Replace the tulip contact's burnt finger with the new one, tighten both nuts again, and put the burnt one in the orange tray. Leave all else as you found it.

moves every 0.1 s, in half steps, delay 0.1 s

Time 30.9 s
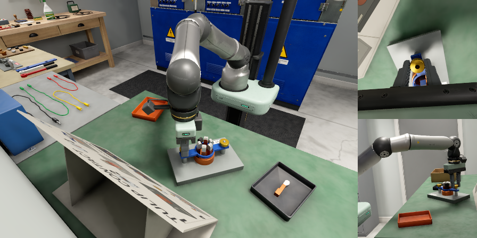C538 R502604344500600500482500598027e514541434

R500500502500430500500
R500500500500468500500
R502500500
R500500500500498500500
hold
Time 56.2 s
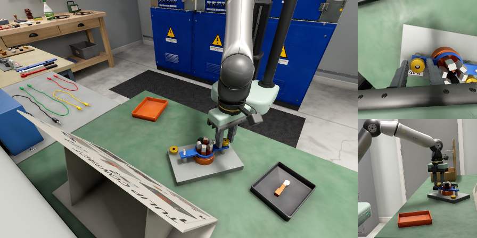C538 R532606353500600500410500456034e549515436

R500500500500518500500
hold
hold
R500500500500500500500
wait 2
R500500500500450500500e482504503
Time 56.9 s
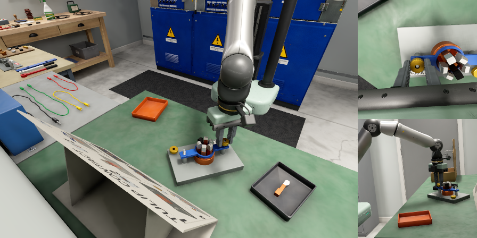C538 R532606353500600500405500469026e551515436

R500500500500400500500
R500500500500386500500
R500500500500386500500
R500500500500384500500e468508506
R500500500500384500500
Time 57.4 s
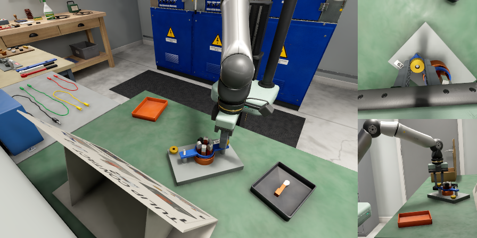C538 R532605353500600500469500405025e545516437

R500500500500384500500
R502500500500384500500
R502500500500384500500e466512506
R500500500500384500500
R500500500500384500500
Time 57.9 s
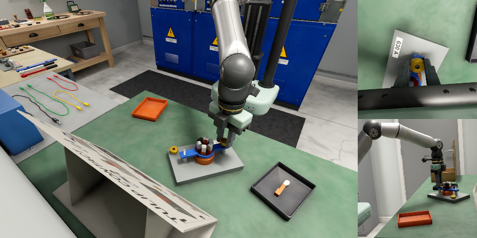C538 R532605353500600500572500431025e536519439

R500500500500384500500
R500500500500384498500e464518505
R500500500500386500500
R500500500500386500500
R500500500500384500500e464524503
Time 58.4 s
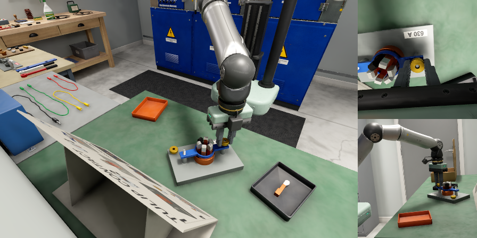C538 R532605353500600500594500535025e528523440

R500500500500384500500
R500500500500384500500
R500500500500384500500
R500500500500384500500e468530500
R500500500500384500500
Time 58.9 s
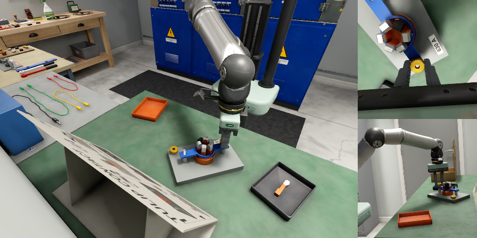C538 R532605353500600500509500600025e519529441

R500500500500384500500
R500500500500384500500
R500500500500390500500e474532496
R500500500500420500500
R500500500500456500510
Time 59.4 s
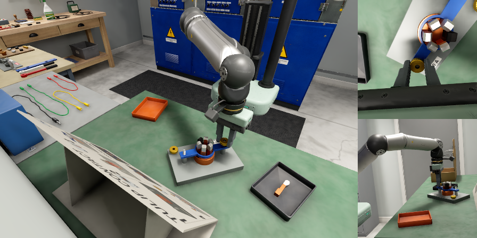C538 R532605353500600500417500556025e511537441

R500500500500482500509
hold
hold
R500500500500508500500
R500500500500550500500
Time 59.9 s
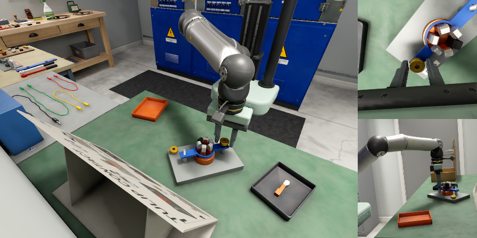C538 R532605353500600500411500546034e510539440

R502500500500594500500
R502498500500612500500e522474500
R500500500500614500500
R500500500500616500500
R502498500500616500500
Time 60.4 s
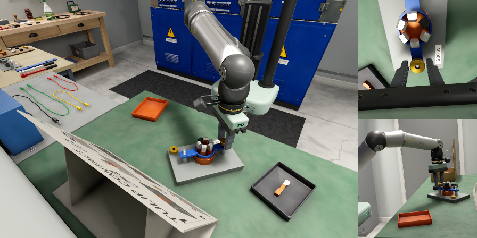C538 R532605353500600500483500599034e515533441

R500500500500616500500e526476500
R498500500500616500500
R498500500500616500500
R500500500500616500500
R500500500500614500500e528482498
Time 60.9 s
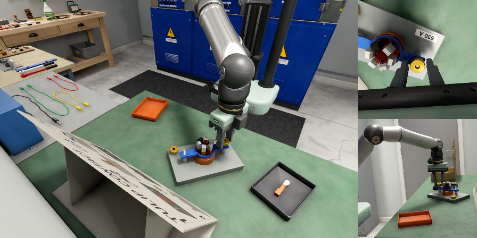C538 R532605353500600500582500558034e524525440

R500500500500616500500
R500500500500616500500
R502498500500616500500
R500500500500616500500e528486496
R500500500500616500500
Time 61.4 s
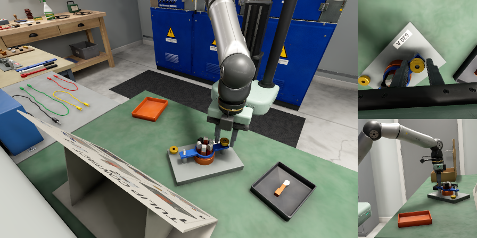C538 R533605353500600500587500451034e533520439

R500500500500616500500
R502498500500614500500
R500500500500614500500e524492496
R498500500500612500500
R500500500500592500500
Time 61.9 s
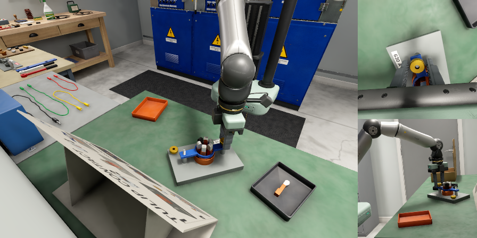C538 R532605353500600500495500400034e541517438

R502500500500566500466
R500502500500534500500
R498500502500510500500
hold
hold
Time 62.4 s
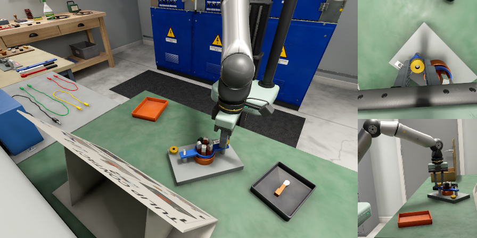C538 R533605353500600500455500411025e545516437

hold
R500500500500450500500
R500500500500402500500
R500500500500388500500e469510508
R498500500500386500500
R498498500500386500500
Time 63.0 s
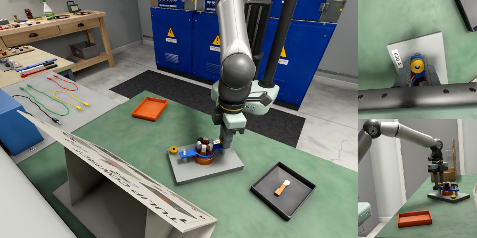C538 R533605353500600500523500403025e541517438

R500498500500386500500
R500498500500386500500e466512504
R500498500500386500500
R500498500500386498500
R500498498500388500500
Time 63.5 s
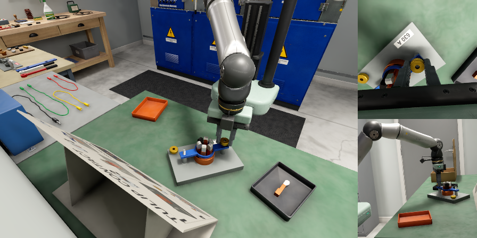C538 R532605353500600500597500477025e532520440

R500498498500388500500e468520502
R500498498500386498500
R502496500500386498500
R502496500500386500500e468524502
R502496500500386500500
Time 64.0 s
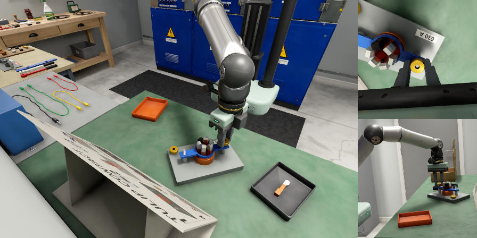C538 R532605353500600500565500576025e524525441

R502496500500386498500
R502496500500386498500
R502496500500388500500e470528498
R502498500500388500500
R500500500500394498500
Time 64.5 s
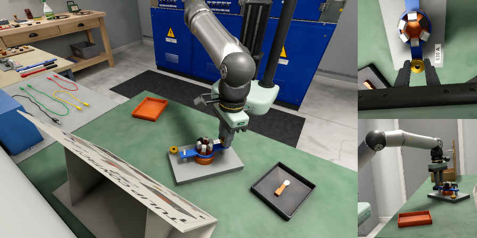C538 R532604353499600500462500593025e515533441

R500500500500428500500
R500502500500468500500
R502500502500490500500
hold
hold
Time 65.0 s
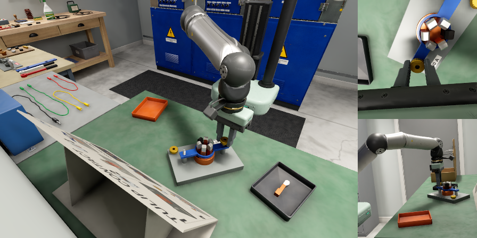C538 R532604353500600500425500566025e512536441

R500484502
R503468508502504500500
R507470538502522500500e498474532
R511486563500538500500
R510520559500534500500
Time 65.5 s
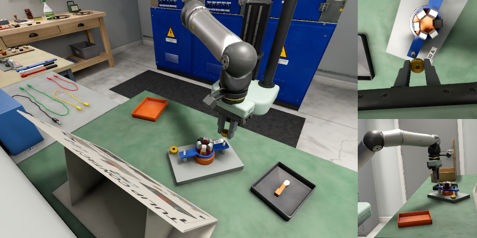C538 R533599358500600500433500575025e512533444

R509554539500522500500
R503566518500512498500
R500558506
R500542500
R500524500
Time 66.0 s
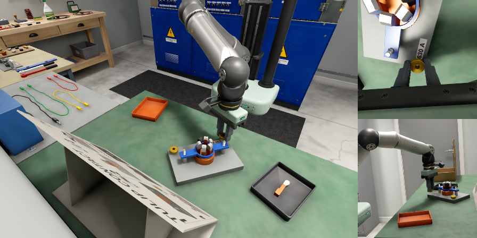C538 R535613366500600500445500584025e510531450

R500510500
hold
R500500500
hold
R500500500500500500513
hold
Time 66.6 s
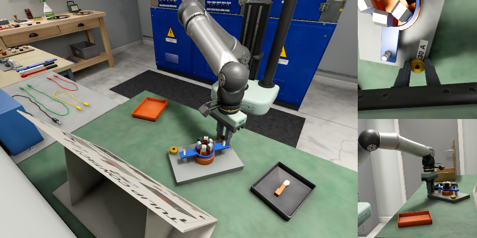C538 R535615366500600500445500584025e510532449

hold
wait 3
R500486500
R500468500
R500446498500500502500e509486509
R496432494498502506514
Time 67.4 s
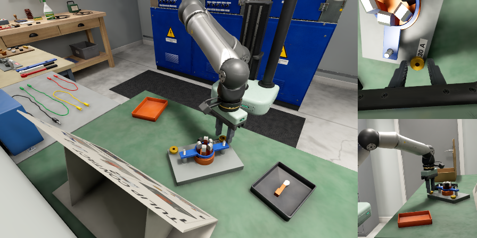C538 R535612366500600500445500584038e510530450

R474436478493510521500
R455448461487520537523
R446464450483524545500
R444474448480524550506
R448484452477522546500e542488471
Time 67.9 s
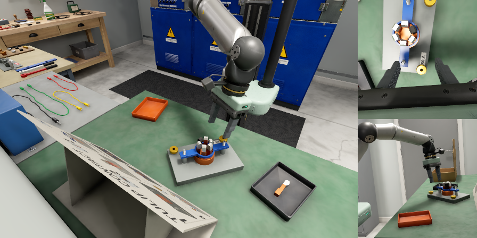C538 R526596358475597493457496590066e521522449

R455492459479518540500
R466500470484514529500
R481500481489508519500
R489500491495504508500
hold
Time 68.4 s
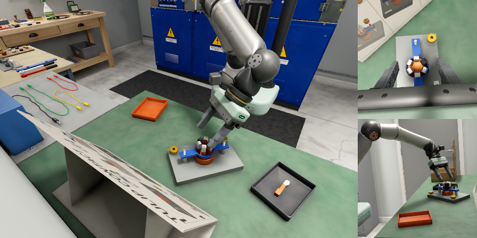C538 R516594349444582485473499596072e529521442

R500502498
hold
hold
hold
R500516502500500502500
R498534500
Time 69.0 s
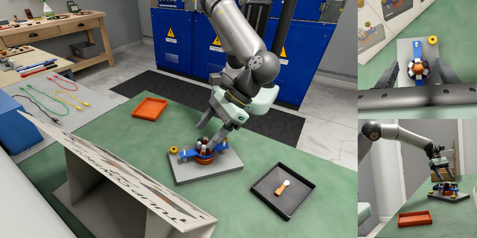C538 R515595348443581484473500596072e529521442

R498548498
R500552500
R500540502
R500524500e490510495
R502512500
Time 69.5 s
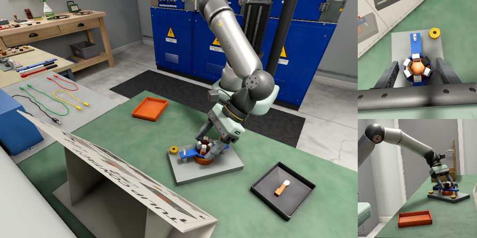C538 R515606348443581484473500596072e528524439

hold
hold
R500500500500500500460
R500500500500500500460
R500500500500500500460
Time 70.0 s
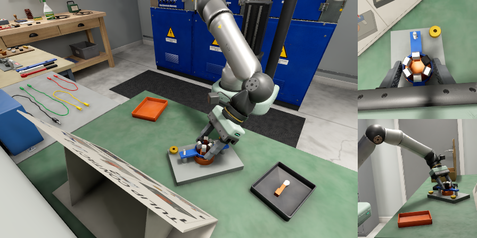C538 R515607348443581484473500596059e527525438

R500500500500500500490
R500500500500500500490
R500500500500500500490
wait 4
R500490500
R500476500
R500460500
R498450504
R493440521
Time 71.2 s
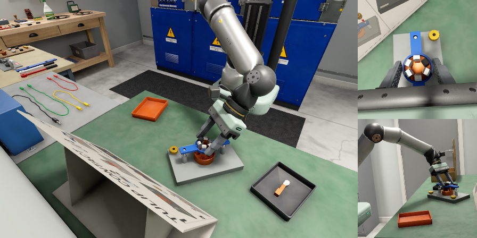C538 R515601348443581484473500596059e528523439

R485440543e502462556
R475470574
R467512597500500500500
R467542599
R470562590
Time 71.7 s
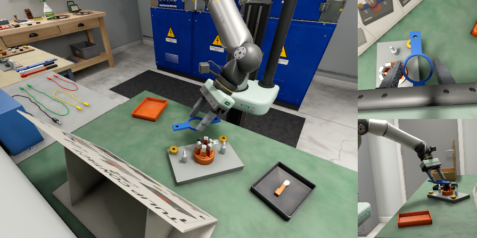C538 R509595366443580484473500596059e529512456

R477574570e486496527
R485578547e474512504
R492574525
R499562508
R502542500
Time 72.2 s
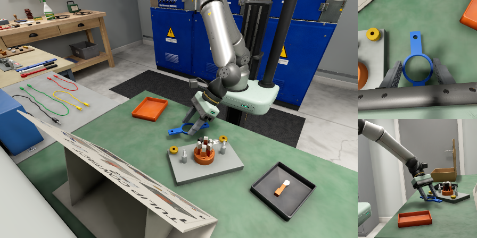C538 R504615381443581484473500596059e526512461

R502524498
R500508500
R500502500
hold
hold
R500500500500500500513
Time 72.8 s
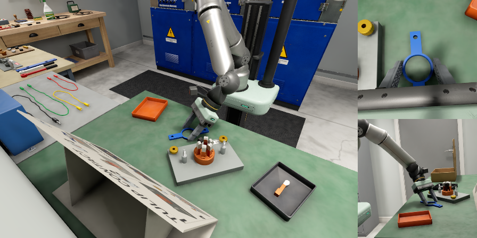C538 R504620381443581484473500596059e523515458

hold
hold
hold
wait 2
R500482500
R500464498498502498496
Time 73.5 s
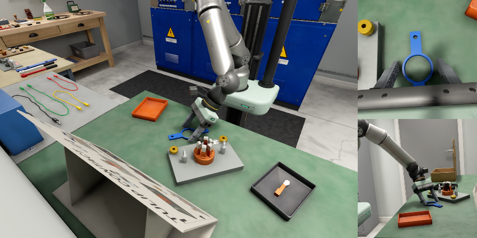C538 R504620381443581484473500596072e523515458

R502452494485518489500
R501448490472538480490e510482533
R505460486462556471500e502490528
R505476482455570463484e497496518
R505484480455576461500e495498512
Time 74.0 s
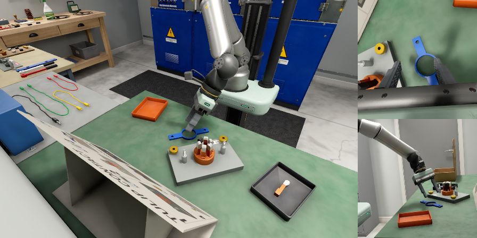C538 R505608378453586482509525596056e527510465

R507484479457576459495
R507484479461578457500
R505484480465580456494
R504486478469582456500e490506503
R507486479473582456494e488508503
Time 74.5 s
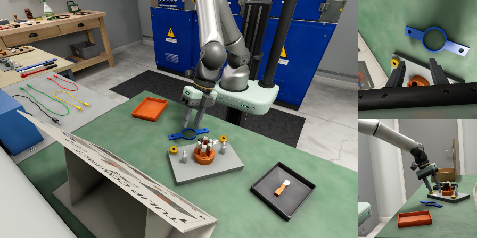C538 R507603372473593476582535546045e526510468

R507488479477582454500
R507488479480582451494
R507488479486582451500
R507488479488582451494
R507490479492584450500e488510495
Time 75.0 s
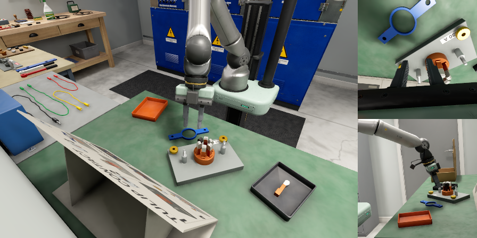C538 R509600366495595470594494466027e523512468

R505490480496584448495e485512493
R505490480500582448500e487510489
R507490479504580448497e489510487
R507492479508580445500e489512487
R507492479512580445500e489514485
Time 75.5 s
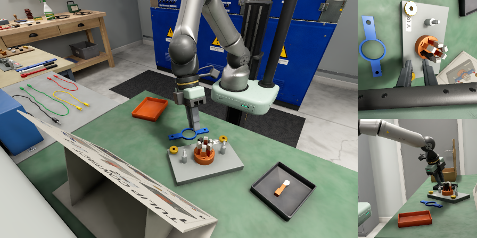C538 R510597360517592465528461412019e520514465

R507492479516578445500
R507492481520576444500
R505492482522570446500
R505494484521560452500
R503496488516542467500
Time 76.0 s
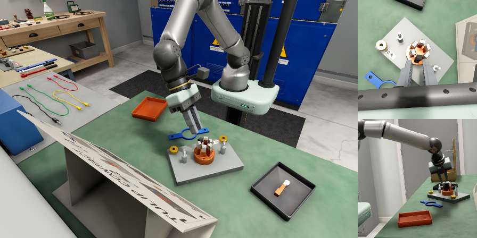C538 R512595355537584461446486417019e518518460

R501498492511526479500
R502498496505514490500
R500500498502506496500
R500500500
hold
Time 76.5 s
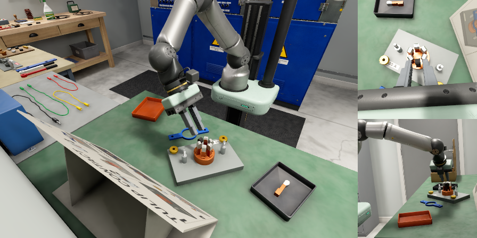C538 R512594353542581459430500428019e517519458

hold
R500512500
R500526500
R502536500e486514499
R502536500
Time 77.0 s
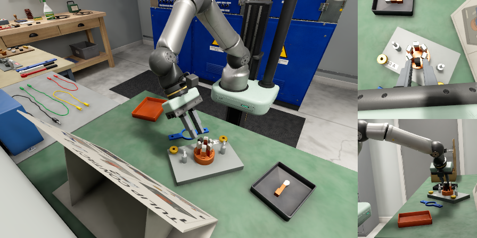C538 R512598353542581459431500428019e517520458

R500528502
R500518500
hold
R500502500
R500500500500500500481
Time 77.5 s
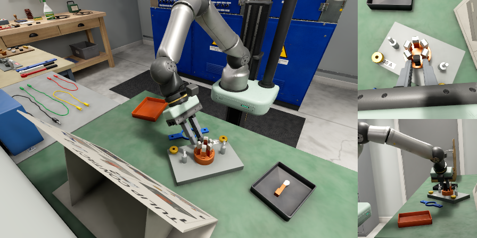C538 R512604353542581459430500428019e514523457

hold
R500500500
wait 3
R500490500
R500480500
R500472500
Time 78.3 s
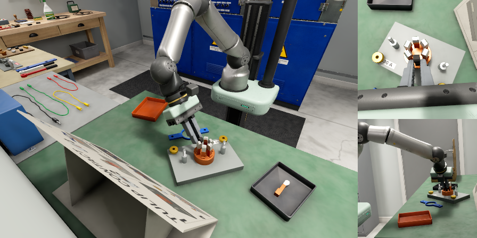C538 R512603353542581459430500428011e514523457

R500464500
R500448500
R496436502500504500500
R479440514504520502500
R454454525506538504500
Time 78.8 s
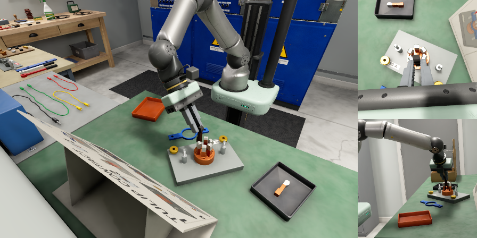C538 R512590353542581459430500429011e519518459

R431484539508556505500
R413516548508572505500e537464537
R408540553502576504500
R410554553496574502500
R423558544494564502500
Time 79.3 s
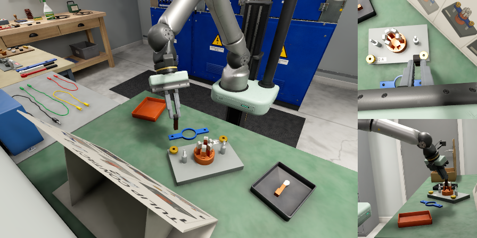C538 R492589365512585448402500478011e528508468

R436556537492554501500
R454544527492538501500
R471528518494524500500
R486514507498512500500
R496506502
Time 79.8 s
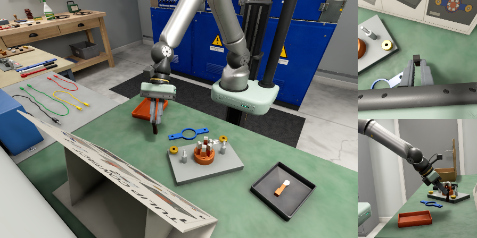C538 R477602374487581443403500523011e530507470

hold
R500500500500500500500
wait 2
R502510500
R502522500
R500530500
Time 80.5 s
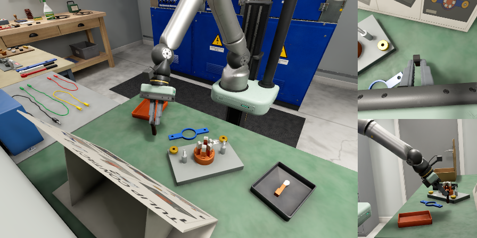C538 R476604374486581443403500525011e529508469

R500532500
R500526500
R500516500
R500506500
hold
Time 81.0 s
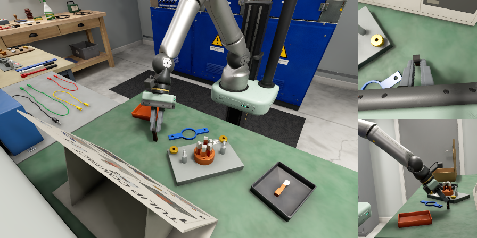C538 R476611374486581443403500525011e525510468

R500500500
hold
R500500500500500500513
hold
hold
hold
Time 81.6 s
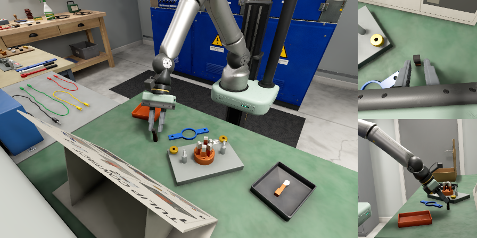C538 R476611374486581443403500525024e525510468

hold
hold
hold
hold
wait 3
R500484500
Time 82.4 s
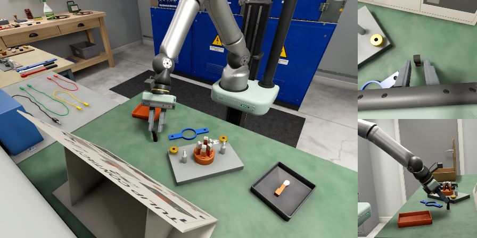C538 R476611374486581443403500525024e525510468

R502466500500496502500
R514454493505482516500
R527452486510462529503
R545458479513442543500e531482506
R552470474518428555500e528486502
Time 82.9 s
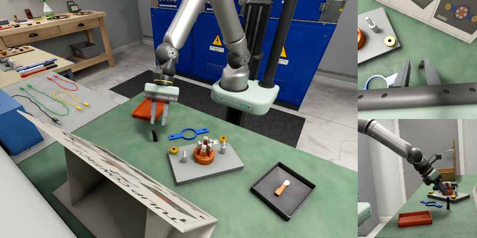C538 R481601372484582444401483503027e532506469

R558478470520422559500e530488494
R560478468520420559500
R558480470522420559500
R558482472524420556503
R558484472524420556500
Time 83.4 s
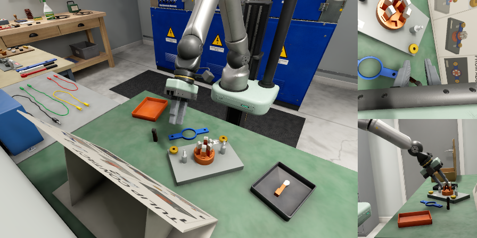C538 R497595364479582447450445433027e540503467

R556486472524420556503
R558488470526420554500
R558490470526420554500
R558494470528420554500e501504486
R558496470528420554500
